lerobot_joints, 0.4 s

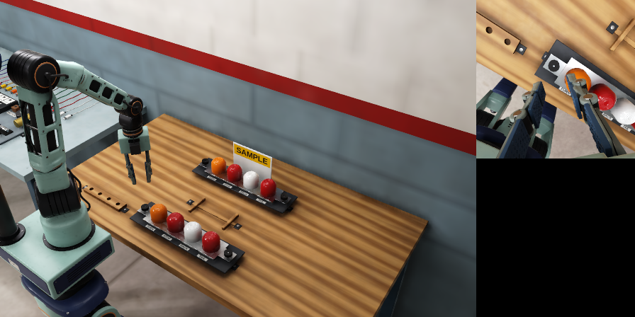R joints -58 1 -55 134 1 45 134, 341 20 191, 1 0 -100, 75 -66 1, 37. Torso joints 440. Base. Camera -475 -1001 1190, 65 48 -59, 59 -81 -1
{"j1.pos": -58.4, "j2.pos": 1.1, "j3.pos": -55.0, "j4.pos": 134.4, "j5.pos": 1.1, "j6.pos": 44.6, "j7.pos": 133.9, "grip.pos": 26, "t1.pos": 440.4, "forward.pos": 0.0, "left.pos": 0.0, "turn_left.pos": 0.0}

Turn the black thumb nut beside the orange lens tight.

{"j1.pos": -58.6, "j2.pos": 0.4, "j3.pos": -54.7, "j4.pos": 134.3, "j5.pos": 0.1, "j6.pos": 45.1, "j7.pos": 134.4, "grip.pos": 26, "t1.pos": 440.4, "forward.pos": 0.0, "left.pos": -0.1, "turn_left.pos": 0.0}
